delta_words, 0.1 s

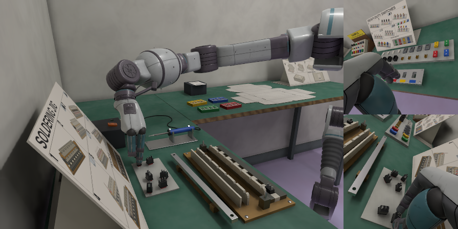R -112 335 613, -1 100 0, 22 0 -98, 3, tips 21 40 153, 24 73 156, 9 55 93. L 444 140 330, 0 100 0, 52 0 85, 119, tips 22 14 152, 30 -130 154, 6 -130 154. Camera 1174, -1 32 95, 100 3 0

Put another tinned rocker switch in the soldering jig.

R down 1 close 3t502511496i502488495m500499497 L right 0
